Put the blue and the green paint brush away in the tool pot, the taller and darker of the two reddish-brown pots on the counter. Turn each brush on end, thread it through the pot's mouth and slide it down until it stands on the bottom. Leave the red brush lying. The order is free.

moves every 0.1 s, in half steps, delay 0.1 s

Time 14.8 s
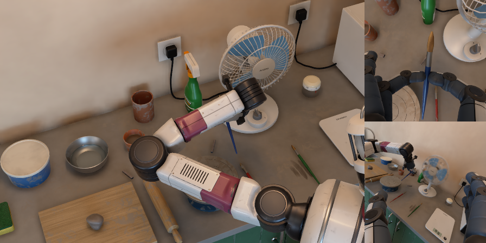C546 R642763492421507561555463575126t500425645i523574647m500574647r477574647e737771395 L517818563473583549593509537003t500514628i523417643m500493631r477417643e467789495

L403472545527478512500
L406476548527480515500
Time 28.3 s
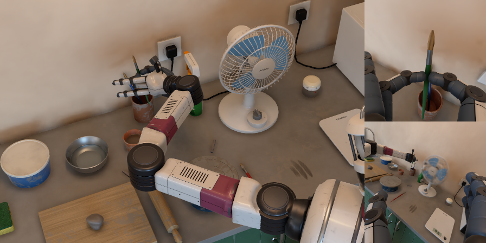C546 R642763492421507561555463575126t500425645i523574647m500574647r477574647e737771395 L449809606426521564565500576003t500514628i523410639m500494631r477410639e467792495

L487498525
hold
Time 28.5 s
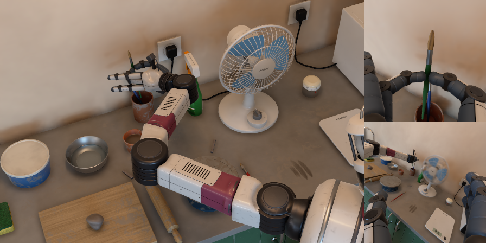C546 R642763492421507561555463575126t500425645i523574647m500574647r477574647e737771395 L446808610424515563564500577003t500514628i523410639m500494631r477410639e468792498

hold
hold
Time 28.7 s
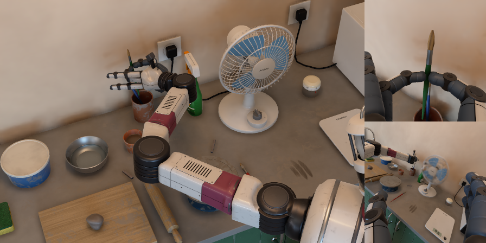C546 R642763492421507561555463575126t500425645i523574647m500574647r477574647e737771395 L446808611424515563564500577003t500514628i523410639m500494631r477410639e468792498

hold
L500522500504500502500
L502544499505500504500
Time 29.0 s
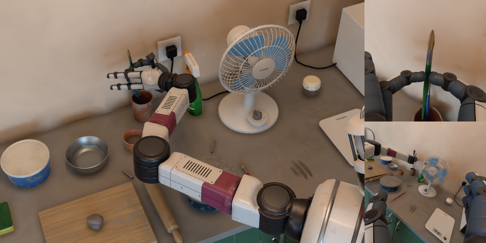C546 R642763492421507561555463575126t500425645i523574647m500574647r477574647e737771395 L446808611424515563564500577003t500514628i523410639m500494631r477410639e468792498

L500560500
L500566500t500496498m500504499
